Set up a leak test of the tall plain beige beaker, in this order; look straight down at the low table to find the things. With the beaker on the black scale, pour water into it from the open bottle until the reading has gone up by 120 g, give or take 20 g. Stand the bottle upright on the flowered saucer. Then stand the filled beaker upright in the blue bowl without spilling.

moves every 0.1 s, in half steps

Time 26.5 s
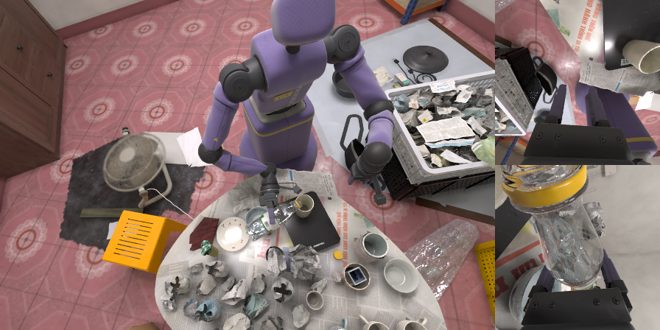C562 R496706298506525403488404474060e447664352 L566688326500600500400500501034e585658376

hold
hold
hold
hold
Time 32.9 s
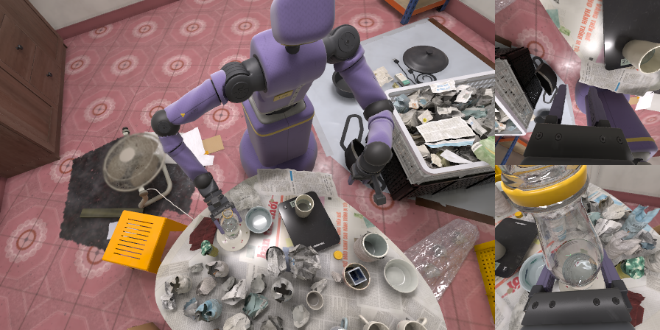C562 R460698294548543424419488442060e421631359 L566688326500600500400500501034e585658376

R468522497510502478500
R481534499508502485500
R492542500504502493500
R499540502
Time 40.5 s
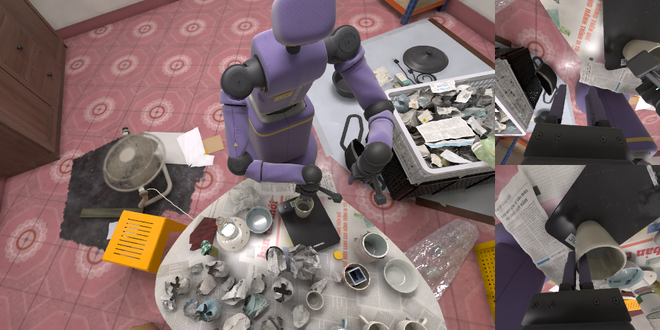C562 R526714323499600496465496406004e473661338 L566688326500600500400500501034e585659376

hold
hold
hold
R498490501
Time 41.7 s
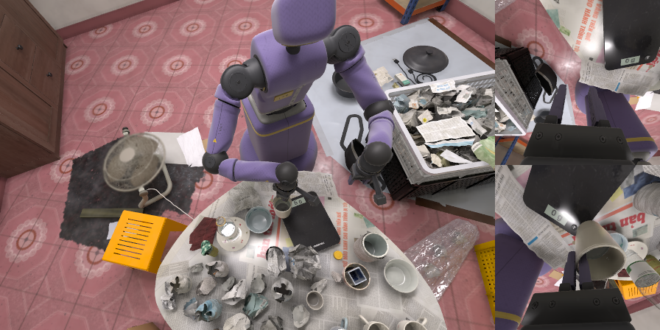C562 R505699319499600496453496412004e454654338 L566688326500600500400500501034e585659376

R408500483501516502500
R416504485501516502500
R430502487499514502500
R450500492498510501500
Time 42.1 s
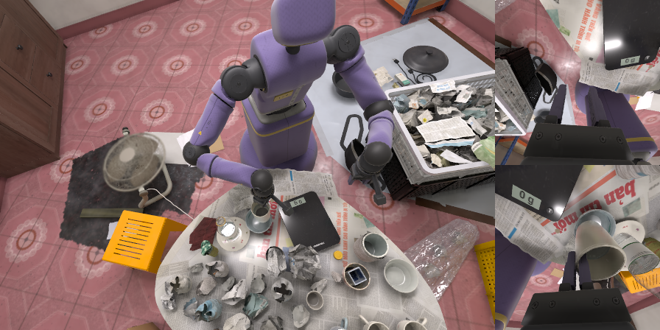C562 R488700315498600497443497418004e440649343 L566688326500600500400500501034e585659376

R467498495498506501500
R483498499
hold
hold
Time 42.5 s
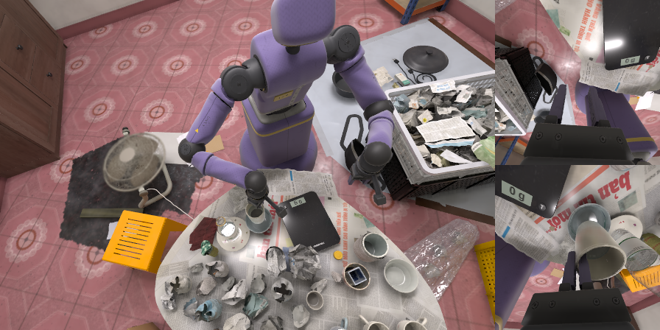C562 R485701315498600497442496419004e437647345 L566688326500600500400500501034e585659376

hold
hold
hold
R502496501
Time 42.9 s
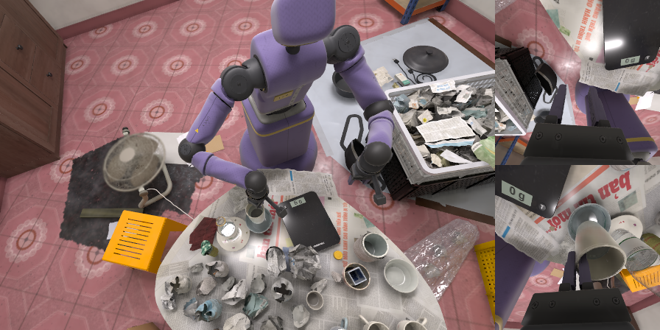C562 R485701315498600497442496419004e437647345 L566688326500600500400500501034e585659376

hold
hold
hold
R500512500e507502496
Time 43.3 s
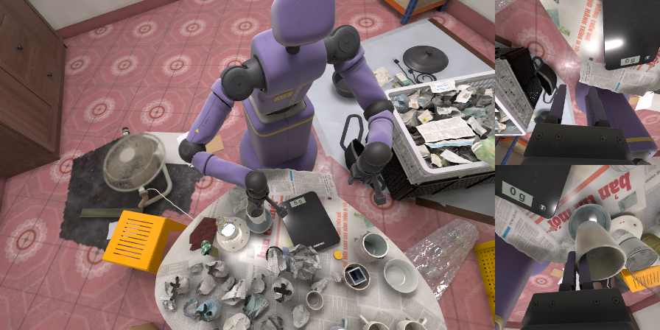C562 R485701315498600497442496419004e438647344 L566688326500600500400500501034e585659376

R501528498
R503542497
R502550499
R501548502
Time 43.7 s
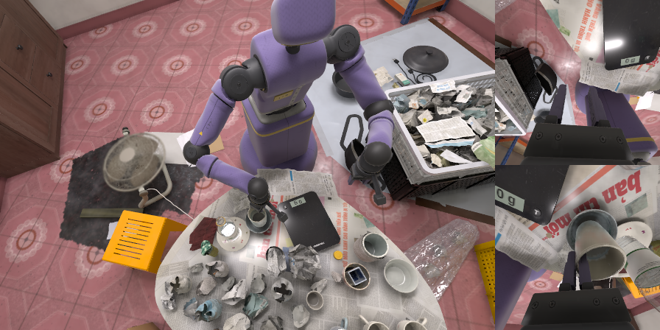C562 R485712314498600497442496419004e440650345 L566688326500600500400500501034e585658376

R501536502
R501522502
R499510502
hold
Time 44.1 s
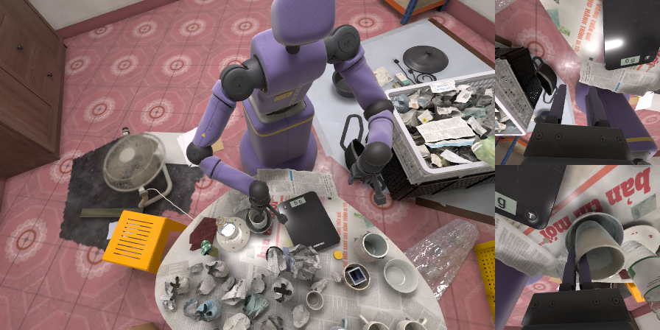C562 R485717314498600497442496419004e441653345 L566688326500600500400500501034e585658376

R501498502
hold
hold
R501498502500500500526
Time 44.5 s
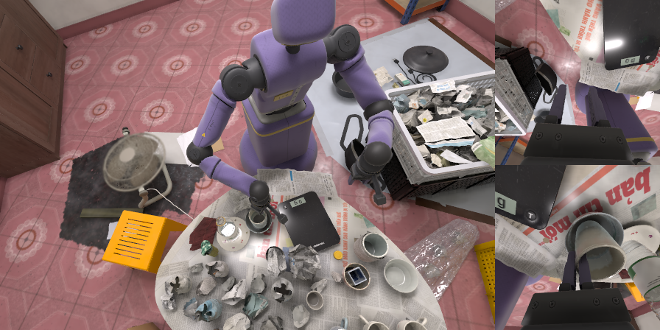C562 R485717314498600497442496419004e441653345 L566688326500600500400500501034e585658376

hold
hold
hold
hold
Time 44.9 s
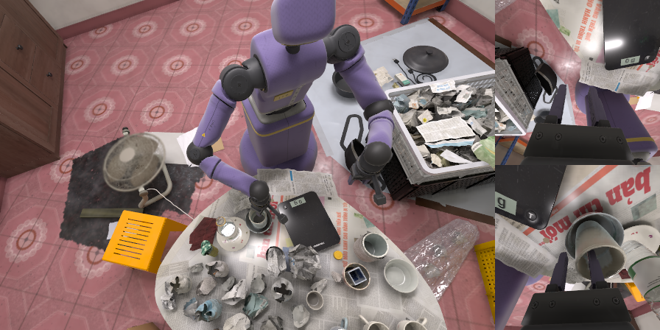C562 R485717314498600497442496419030e442653345 L566688326500600500400500501034e585658376

hold
R501492502
R501478502
R502458506
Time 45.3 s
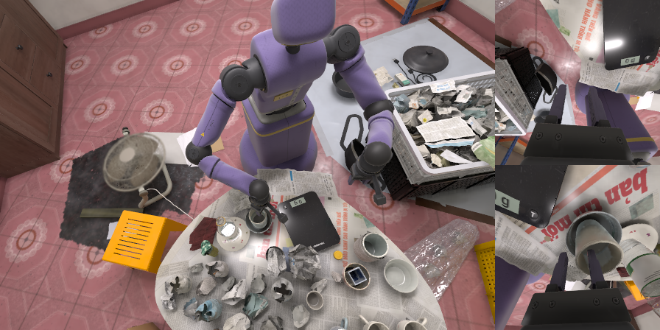C562 R486715314498600497442496419030e441652345 L566688326500600500400500501034e585658376

R504438513
R507426523
R508424535
R509434537
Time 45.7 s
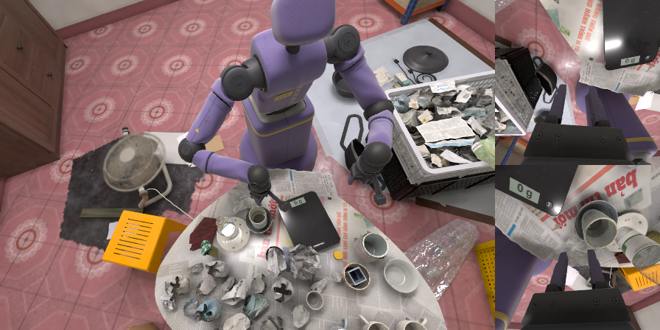C562 R487698320498600496442496419030e437647345 L566688326500600500400500501034e585658376

R507454529
R506472519 L501498502
hold
hold
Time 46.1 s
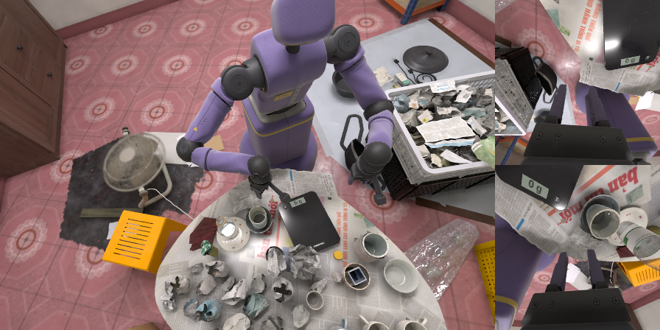C562 R488693323498600496442496419030e437645345 L566688326500600500400500501034e585658376

hold
hold
hold
hold
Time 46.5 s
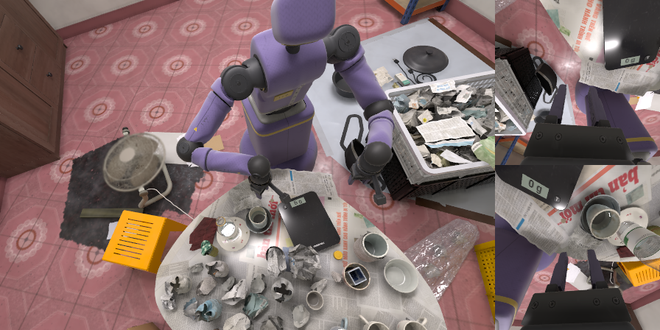C562 R488693323498600497442496419030e437645345 L566688326500600500400500501034e585658376

hold
hold
hold
hold
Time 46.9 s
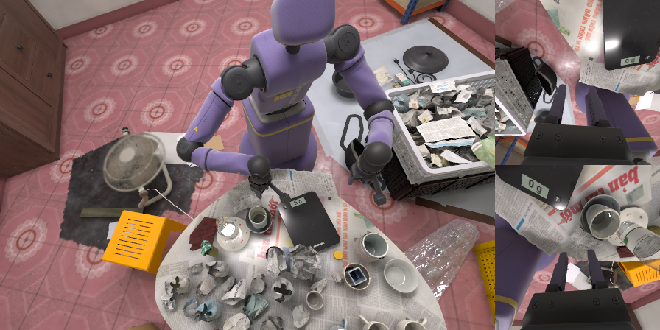C562 R488693323498600497442496419030e437645345 L566688326500600500400500501034e585658376

hold
hold
hold
hold
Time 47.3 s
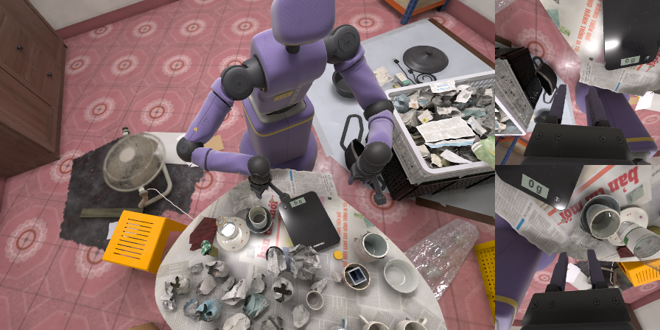C562 R488693323498600497442496419030e437645345 L566688326500600500400500501034e585658376

done
